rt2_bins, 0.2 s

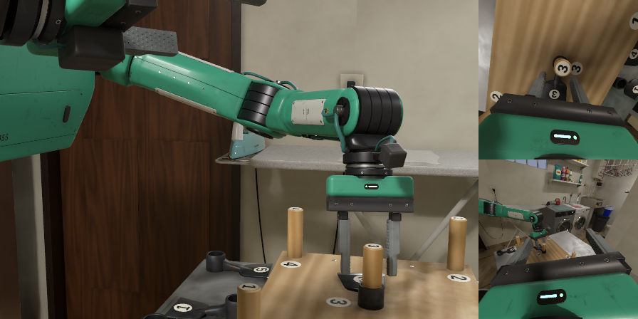R 603 -363 379, 52 85 -7, 83 -49 28, 110. L 697 -28 78, 7 -22 -97, -96 -27 0, 50. Camera 793 -788 341, -34 93 -16, 94 35 0

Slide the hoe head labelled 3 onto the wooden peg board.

0 128 128 128 128 128 128 0 127 131 159 128 128 128 139
